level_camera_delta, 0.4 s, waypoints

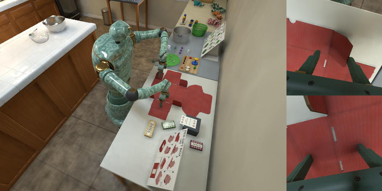R 163 1015 743, 1 100 0, 37 0 93, 109. L 164 958 1033, -2 100 -4, 36 4 93, 67. Base. Camera 1030, -1 78 62, 100 1 0

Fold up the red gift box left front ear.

R500514501500500501501 L472509420486501506497 B500500499
